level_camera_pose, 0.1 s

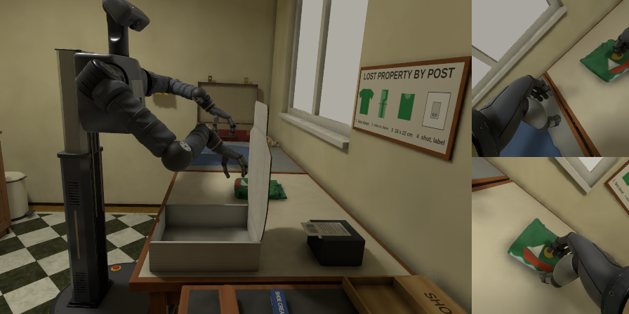R 15 366 1226, 18 98 0, 98 -18 1, 46, tips 15 17 124, 21 78 125, 4 78 125, -13 78 122, -27 80 110. L -46 240 1489, 14 99 -1, -99 14 8, 46, tips 15 -16 124, 21 -78 125, 4 -78 125, -12 -78 122, -28 -80 110. Base. Camera 442, 1 23 97, 100 -5 0
R504592556518598500598482501046t500500500i500500500m500500500r500500500l500500500 L488560622514599499401514508046t500500500i500500500m500500500r500500500l500500500 B500500500

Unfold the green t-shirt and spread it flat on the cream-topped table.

R504592556519598500598481501047t500499500
